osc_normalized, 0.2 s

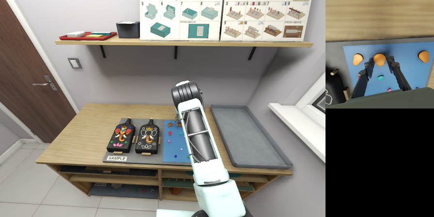R 662 34 51, 0 1 -100, 22 -98 -1, 42. Base. Camera 5 139 734, 77 4 -64, 5 -100 0

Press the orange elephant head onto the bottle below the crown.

[-0.046, 0.082, 0.125, 0.001, -0.001, -0.052, 0.48, 0.000, 0.000, 0.000]
